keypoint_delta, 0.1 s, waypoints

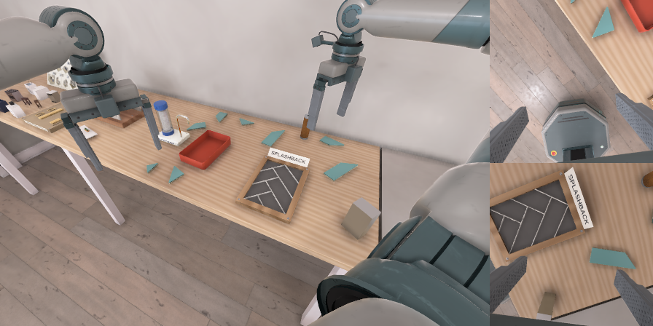R 249 322 568, 0 100 0, 82 0 58, 128. L -286 329 407, 0 100 0, 82 0 57, 128. Base. Head -35 41. Camera 592, 0 66 75, 100 0 0

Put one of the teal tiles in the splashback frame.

R500500501500500500500500500 L500500501 B504501491
